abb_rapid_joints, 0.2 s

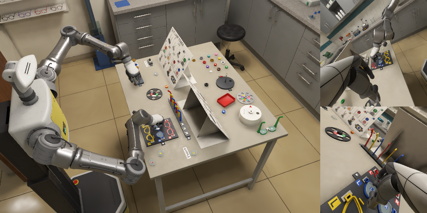R joints 52 28 -75 100 20 -70 73, 628 15 22, 1 1 -100, 96 27 1, 7, tips 17 33 121, 19 67 122, 7 47 80, -11 43 72. L joints 63 82 -65 119 106 -48 -25, 568 271 214, 0 0 -100, -34 94 0, 9, tips 17 -33 122, 18 -69 123, 7 -47 80, -11 -44 71. Torso joints 810. Base. Camera 398 -937 1298, 18 65 -74, 94 -33 -7
T_ROB_R: MoveAbsJ [51.6,28.2,-74.9,100.3,20.4,-69.8,73.1], vmax, fine, tool0;
T_ROB_R: g_MoveTo 7.4;
T_ROB_R: Set_thumb [16.9,33.2,121.4];
T_ROB_R: Set_index [18.6,66.9,122.4];
T_ROB_R: Set_middle [7.0,46.8,80.2];
T_ROB_R: Set_ring [-10.7,43.3,71.6];
T_ROB_L: MoveAbsJ [63.3,81.5,-64.6,119.3,105.7,-47.8,-24.5], vmax, fine, tool0;
T_ROB_L: g_MoveTo 9.4;
T_ROB_L: Set_thumb [16.7,-32.5,121.8];
T_ROB_L: Set_index [18.0,-69.3,123.4];
T_ROB_L: Set_middle [7.2,-46.9,80.0];
T_ROB_L: Set_ring [-10.6,-43.7,71.2];
Set_torso [809.5];
Set_base [0.0,0.0,0.0];

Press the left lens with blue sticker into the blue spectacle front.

T_ROB_R: MoveAbsJ [51.0,27.6,-75.4,98.8,19.9,-68.9,72.9], vmax, fine, tool0;
T_ROB_R: g_MoveTo 6.1;
T_ROB_R: Set_thumb [16.9,35.2,121.4];
T_ROB_R: Set_index [18.6,64.9,122.4];
T_ROB_R: Set_middle [7.0,46.8,78.2];
T_ROB_R: Set_ring [-10.6,43.3,69.6];
T_ROB_L: MoveAbsJ [63.3,81.3,-64.6,119.0,105.9,-48.0,-24.8], vmax, fine, tool0;
T_ROB_L: g_MoveTo 9.5;
T_ROB_L: Set_thumb [16.9,-33.0,121.8];
T_ROB_L: Set_index [17.5,-69.3,123.4];
T_ROB_L: Set_middle [7.1,-47.0,80.1];
T_ROB_L: Set_ring [-10.6,-43.7,71.3];
